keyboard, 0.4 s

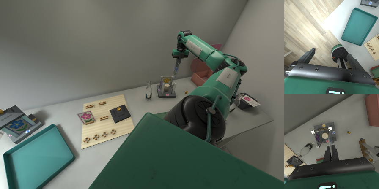R 284 425 768, 1 100 0, 100 -1 2, 3. L -660 257 -110, 0 100 0, 55 0 84, 110. Base. Head -57 44. Camera 720, 0 70 71, 100 0 0

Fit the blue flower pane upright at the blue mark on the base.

R> d1 f24 s1 x3
